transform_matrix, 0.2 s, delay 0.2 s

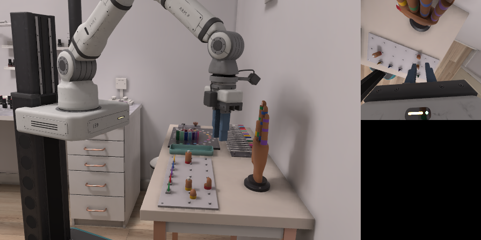R 659 -145 153, -1 0 -100, 75 -66 -1, 22. Base. Camera 872 -884 361, -39 89 -22, 91 41 3
matrix: 0.664 0.748 -0.009 0.659 0.748 -0.664 0.004 -0.145 -0.003 -0.009 -1.000 0.153; gripper: 0.022
base: 0.000 0.000 0.000

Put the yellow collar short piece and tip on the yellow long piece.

matrix: -0.066 0.998 -0.002 0.646 0.998 0.066 0.001 -0.174 0.001 -0.002 -1.000 0.114
